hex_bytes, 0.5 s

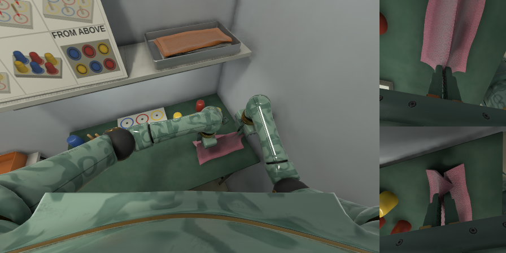R 243 586 334, -1 100 6, 31 6 -95, 8. L 66 585 277, -1 100 7, 29 7 -96, 4. Base. Head 0 58. Camera 691, 0 85 53, 100 0 0

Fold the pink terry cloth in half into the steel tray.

68E71C57FA9D7EA7C5F29693748575A887F27BBFFF800800800800800
